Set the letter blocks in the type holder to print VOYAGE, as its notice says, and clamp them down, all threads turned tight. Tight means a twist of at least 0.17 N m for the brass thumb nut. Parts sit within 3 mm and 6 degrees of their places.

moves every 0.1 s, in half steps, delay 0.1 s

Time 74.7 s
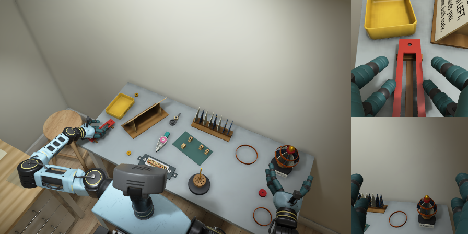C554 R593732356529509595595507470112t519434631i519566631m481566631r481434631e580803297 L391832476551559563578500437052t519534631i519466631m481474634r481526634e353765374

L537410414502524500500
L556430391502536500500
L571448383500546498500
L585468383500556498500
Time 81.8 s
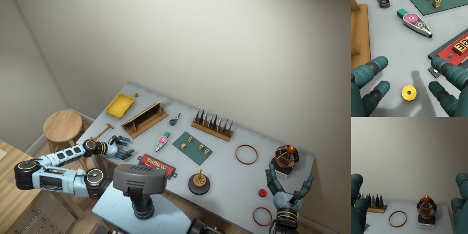C554 R594732355529509595595507470112t519434631i519566631m481566631r481434631e580803297 L434832443576555535541500409052t519534631i519466631m481465631r481535631e353762371

L500532500t500495500i500505500m500505500r500495500
L500544500t500495500i500505500m500505500r500495500
L500544500t500495500i500505500m500503500r500497500
L500530498t500497500i500505499m500506499r500494499
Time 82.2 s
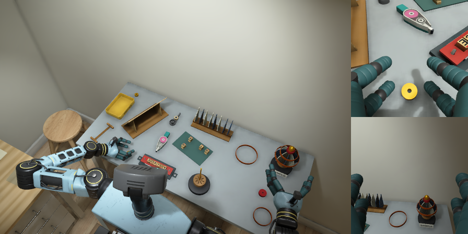C554 R594732355529509595595507470112t519434631i519566631m481566631r481434631e580803297 L434836443576555535541500409041t519528631i519471631m481472631r481528631e353765373

L500514498500500500500t500490497i500517495m500518495r500482495
Lt500496499i500507498m500507498r500493498
Lt500501501i500498501m500496501r500504501
Lm500493502r500507502
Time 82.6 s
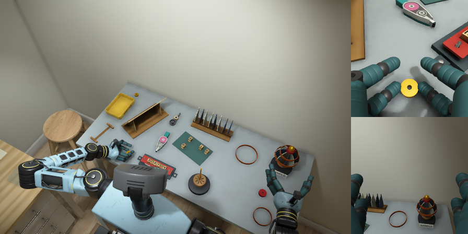C554 R594732355529509595595507470112t519434631i519566631m481566631r481434631e580803297 L434840443576555535541500409021t519520629i519483629m481482630r481518630e353767374

Lm500506502r500497502
Lm500506502r500494502
L500502498
Lm500506501r500494501
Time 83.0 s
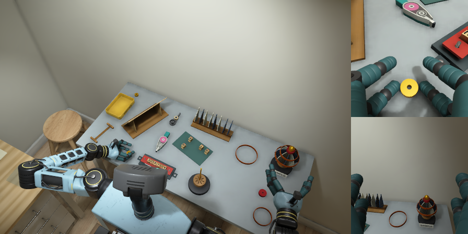C554 R594732355529509595595507470112t519434631i519566631m481566631r481434631e580803297 L434840443576555535541500409032t519524631i519476631m481481632r481520632e353767374

Lm500506501r500494501
Lm500508500r500493501
Lr500492500
hold
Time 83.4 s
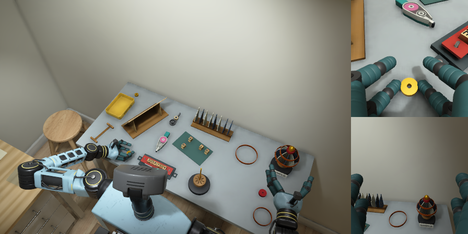C554 R594732355529509595595507470112t519434631i519566631m481566631r481434631e580804297 L433840443576555535541500409032t519524631i519476631m481481634r481519634e353767374

hold
hold
L500484500
L502464498
L507448495502502500500
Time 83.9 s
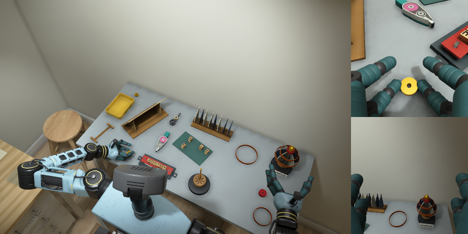C554 R594732355529509595595507470112t519434631i519566631m481566631r481434631e580804297 L433839443576555534541500409032t519524631i519476631m481481635r481518635e353767373

L518444487502508500500m500507499
L545448474502522500500r500492499
L572456464500538498500
L591472455500548498500m500508499
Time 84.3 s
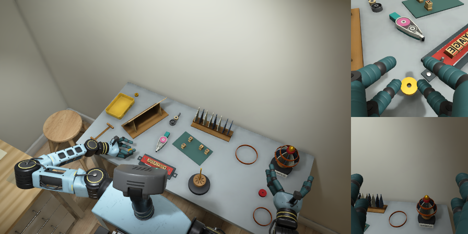C554 R594732355529509595595507470112t519434631i519566631m481566631r481434631e580803297 L438829440578555529534501406032t519524631i519476631m481481635r481518636e353762372

L595488455500550500500r500492499
L577504461500540500500
L554516470500526500500
L528514484500514498500
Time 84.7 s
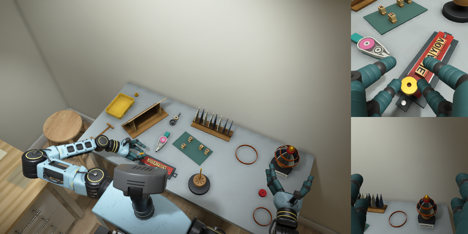C554 R594732356529509595595507470112t519434631i519566631m481566631r481434631e580803297 L454828432583555507508500400032t519524631i519476631m481482636r481518637e355763383

hold
hold
hold
L498500498
hold
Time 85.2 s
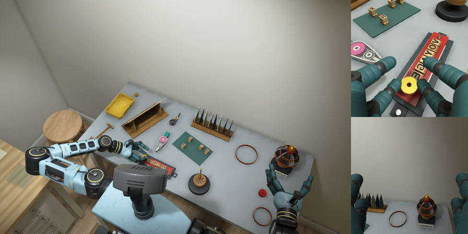C554 R594732356529509595595507470112t519434631i519566631m481566631r481434631e580803297 L456829431584554503503500400032t519524631i519476631m481481636r481518637e357764387

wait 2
L498502498
L496504501
L496506501
L496508499
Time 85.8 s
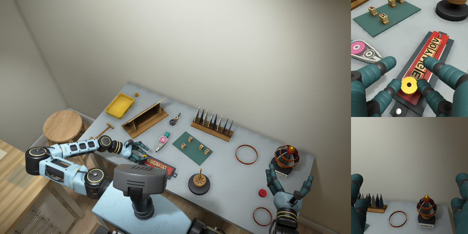C554 R594732356529509595595507470112t519434631i519566631m481566631r481434631e580803297 L456830431584554503503500400032t519524631i519476631m481481636r481518637e357764387

L498508498
L498508498
L500508498
L500508498
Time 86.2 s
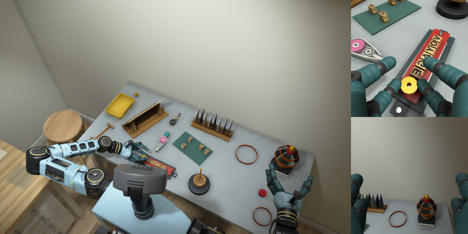C554 R594732356529509595595507470112t519434631i519566631m481566631r481434631e580803297 L455831431584554503504500400032t519524631i519476631m481481636r481518637e357764388

L500508498
L500508498
hold
hold
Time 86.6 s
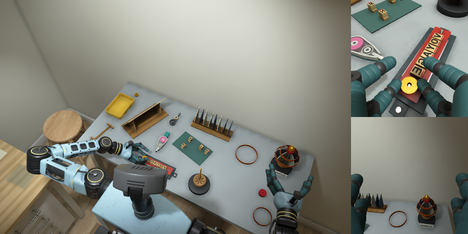C554 R594732356529509595595507470112t519434631i519566631m481566631r481434631e580803297 L455833431584554503504500400032t519524631i519476631m481482636r481518637e357765389

hold
L500500500500512502500
L498500500500526502500
L498500500500536500500
L500500500500540500500
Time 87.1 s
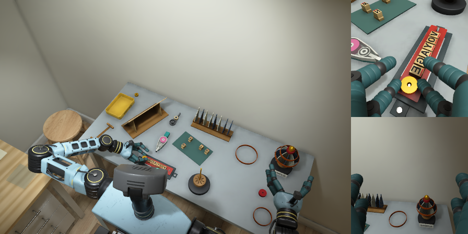C554 R594732355529509595595507470112t519434631i519566631m481566631r481434631e580803297 L455833431583555496494500400032t519524631i519476631m481482636r481518637e358765390

L500500502500540500500
L500500502500542500500
L500500500500540500500
L500500500500540500500
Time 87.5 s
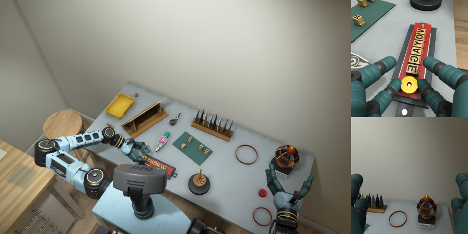C554 R594732355529509595595507470112t519434631i519566631m481566631r481434631e580803297 L455833431580555475470500405032t519524631i519476631m481482636r481518637e362766398

L500500500500540500500
L500500500500538500500
L500500500500526500500
hold
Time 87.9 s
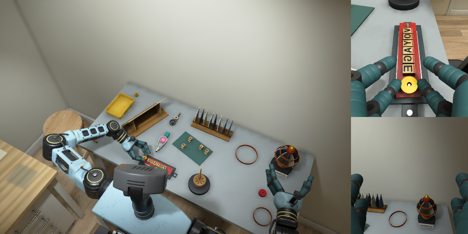C554 R594732356529509595595507470112t519434631i519566631m481566631r481434631e580803297 L455833431572554457449500414032t519524631i519476631m481482636r481518637e367768406

hold
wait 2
Lm500506499r500494499
Lm500502500r500498500
Lt500501500i500499500m500499500r500501500
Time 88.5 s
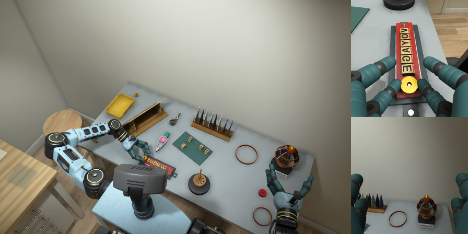C554 R594732356529509595595507470112t519434631i519566631m481566631r481434631e580803297 L455833431571555455446500416032t519524631i519476631m481481636r481519637e369768407

Lt500504500i500496500m500497499r500503499
Lt500506500i500494500m500495499r500505499
Lt500504500m500488496r500511496
Lt500499500i500501500m500492496r500509495
Lt500495500i500504500m500497497r500504496
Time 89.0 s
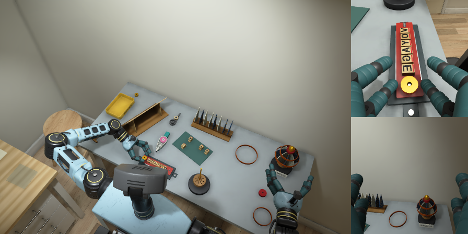C554 R594732356529509595595507470112t519434631i519566631m481566631r481434631e580803297 L455833431571555455446500416042t519529631i519471631m481474634r481526635e369768407

L500498498500498500500m500502498r500499497
L503500495500488500500i500503500r500497499
L509500491500482500500m500502499r500497499
L520500485
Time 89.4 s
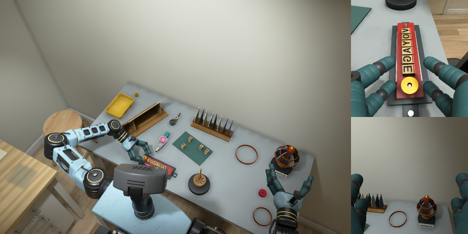C554 R594732356529509595595507470112t519434631i519566631m481566631r481434631e580803297 L456833431572555457449500414033t519524631i519475631m481474632r481526632e368768407

L525500489502492500500m500501500
L523500507m500501500
L511500525
L498498531500500500500
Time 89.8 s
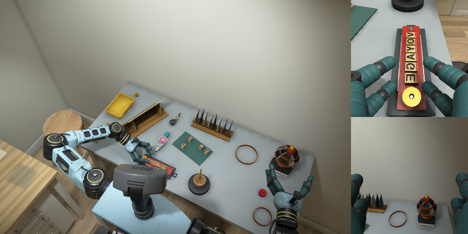C554 R594732355529509595595507470112t519434631i519566631m481566631r481434631e580803297 L460834431574555461454500411032t519524631i519475631m481475631r481525631e368768406

L487498524
L478498519r500495499
L474500516r500491499
L471500512r500488498
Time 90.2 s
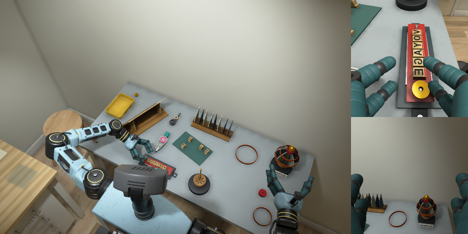C554 R594732355529509595595507470112t519434631i519566631m481566631r481434631e580803297 L458833434574555461454500411032t519524631i519475631m481475631r481534632e369769408

L472500500r500486498
L472500472r500485497
L477498449r500488497
L489498447r500498499
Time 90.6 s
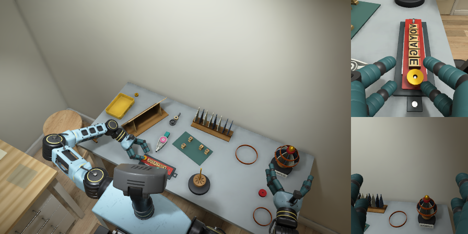C554 R594732356529509595595507470112t519434631i519566631m481566631r481434631e580803297 L453834433574555461454500411032t519524631i519475631m481475631r481521630e367768405

L503498461r500504501
L515500476
L524500481m500506499r500504501
L528500482m500510499
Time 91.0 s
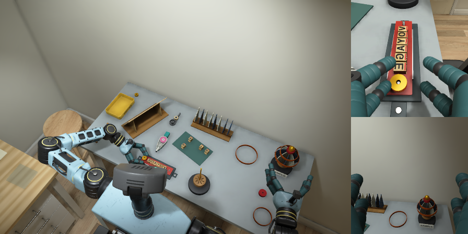C554 R593732356529509595595507470112t519434631i519566631m481566631r481434631e580803297 L453834428574555462454501411032t519524631i519475631m481467632r481523631e364767401

L531500492m500513498
L536498523m500514498e528502541
L533498550m500513498
L517498552m500505499
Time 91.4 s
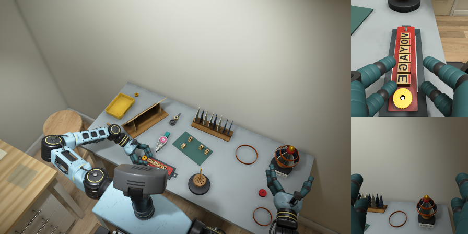C554 R594732355529509595595507470112t519434631i519566631m481566631r481434631e580803297 L459833428574555461453500411032t519524631i519475631m481477631r481524631e366768404

L497500537m500498500
L481500523m500495501
L471500522r500492499
L472500528r500488498
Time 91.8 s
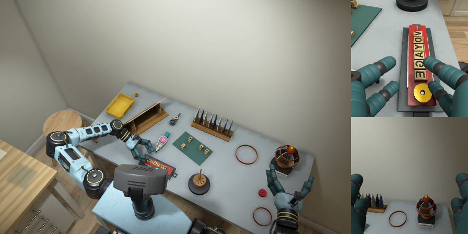C554 R594732355529509595595507470112t519434631i519566631m481566631r481434631e580803297 L459833434574555461454500411032t519524631i519475631m481478631r481535632e370768409

L474500530r500485498
L475500526r500481497
L472500504r500480496
L462500457r500483496
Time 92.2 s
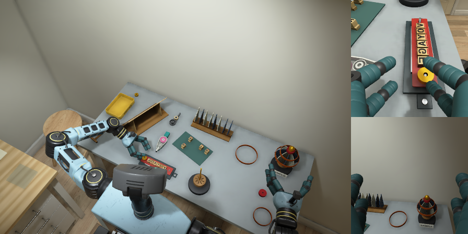C554 R593732356529509595595507470112t519434631i519566631m481566631r481434631e580803297 L454834439574555461454500411032t519524631i519475631m481476631r481528632e370768409

L457498421r500494499
L471498421r500504501
L495498448r500507502
L517500477r500507502
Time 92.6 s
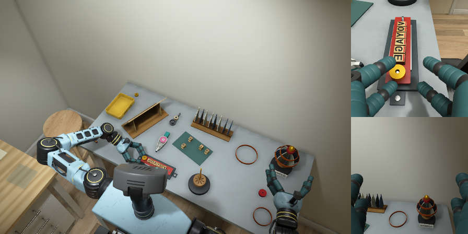C554 R593732355529508595595507470112t519434631i519566631m481566631r481434631e580803298 L449833428574555462454501411032t519524631i519475631m481476631r481519630e363767400

L531500490r500504501
L540500484
L543500478
L539498476m500506500
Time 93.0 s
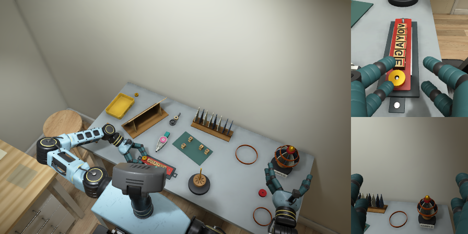C554 R593732356529509595595507470112t519434631i519566631m481566631r481434631e580804298 L452834428574555463455501411032t519524631i519475631m481468631r481524631e363767400

L535498489m500512499
L536498525m500515499
L536498554m500514498
L520500556m500506499
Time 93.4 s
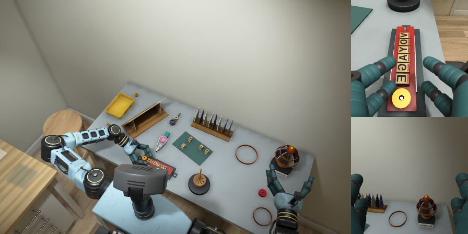C554 R594732355529509595595507470112t519434631i519566631m481566631r481434631e580803297 L459833428574555461453500411032t519524631i519475631m481476631r481524631e366767404

L499500538m500499500
L479500523m500496500
L470500520r500492499
L471500526m500497500r500488498
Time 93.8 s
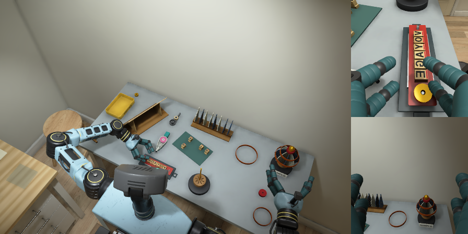C554 R594732355529509595595507470112t519434631i519566631m481566631r481434631e580803297 L459833434574555461454500411032t519524631i519475631m481478631r481535633e370769409

L474500530r500484497
L475500526r500481496
L472500504r500479496
L462500457r500483496
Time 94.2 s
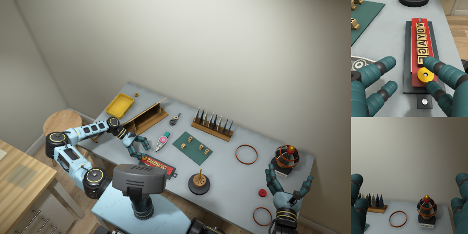C554 R593732356529509595595507470112t519434631i519566631m481566631r481434631e580803297 L454834439574555461454500411032t519524631i519475631m481476631r481527631e370769408

L457498421r500493498
L471498423r500504501
L495498448r500508502
L517500477
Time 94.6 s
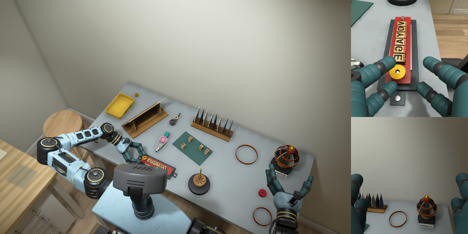C554 R593732355529508595595507470112t519434631i519566631m481566631r481434631e580803298 L449834428574555462454501411032t519524631i519475631m481475631r481518629e363767400

L531500488
L540500484m500502501r500502501
L541498478m500504501
L539498476m500507501
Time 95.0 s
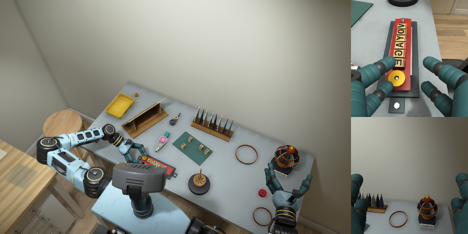C554 R593732356529509595595507470112t519434631i519566631m481566631r481434631e580803298 L452834428574555463455501411032t519524631i519475631m481468631r481524631e363767400

L535498489m500513499
L536498525m500516498
L534498554m500514498e542506555
L520500556m500507499
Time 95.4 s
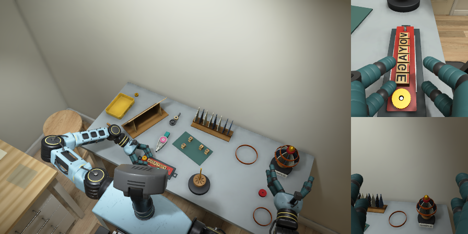C554 R594732355529509595595507470112t519434631i519566631m481566631r481434631e580803297 L459834428574555461453500411032t519524631i519475631m481477631r481524631e366768404

L499500538m500498500
L481500523m500495500
L470500520r500492498
L469500526r500488498
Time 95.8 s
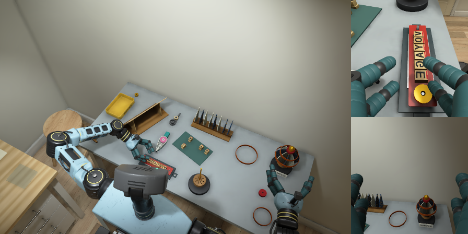C554 R594732355529509595595507470112t519434631i519566631m481566631r481434631e580803297 L460833434574555461454500411032t519524631i519475631m481477631r481535633e370768409

L472500530r500485497
L475500526r500481497
L472500504r500480496
L462500457r500483496
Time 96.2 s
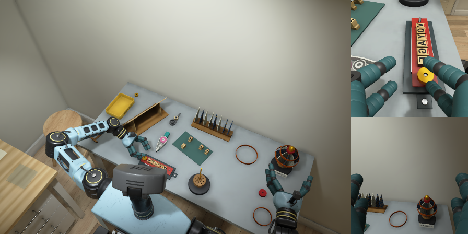C554 R593732356529509595595507470112t519434631i519566631m481566631r481434631e580803297 L454834439574555461454500411032t519524631i519475631m481476631r481528631e370768409

L457498421r500494498
L471498423r500504501
L495498448r500508502
L517500477
